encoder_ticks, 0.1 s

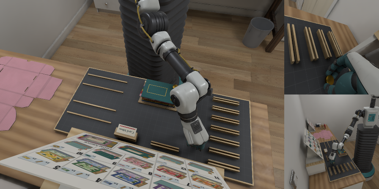R joints 39 24 43 18 -48 2, 591 -497 31, 0 0 -100, 95 -32 0, 17, tips 16 30 125, 24 61 125, 5 63 125, -9 41 58, -21 39 53. Torso joints 428. Base. Camera 600 -789 725, -37 38 -85, 75 66 -3
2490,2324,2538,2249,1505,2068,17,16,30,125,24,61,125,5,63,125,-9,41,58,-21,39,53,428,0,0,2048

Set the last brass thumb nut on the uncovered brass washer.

2488,2324,2544,2248,1502,2070,2,17,46,120,22,53,123,5,54,122,-10,42,56,-21,40,52,428,0,0,2048
